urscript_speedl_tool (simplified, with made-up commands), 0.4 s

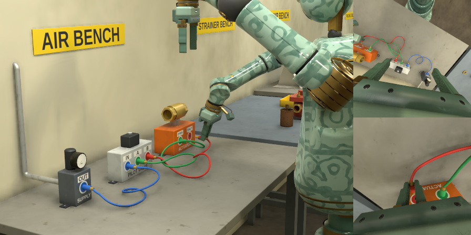R 104 520 1992, -28 95 17, -48 1 -87, 14. L 34 130 1579, 0 100 0, -28 0 -96, 110. Base. Camera 1434, 0 22 98, 100 1 0

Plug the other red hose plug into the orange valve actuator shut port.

right: speedl(in_tool([-0.038, -0.003, 0.011, -0.01, 0.00, -0.02]), a=5)
right: rq_move(254)
left: speedl(in_tool([0.000, 0.000, 0.000, 0.00, 0.00, 0.00]), a=5)
left: rq_move(0)
set_base([0.000, 0.000, 0.000])
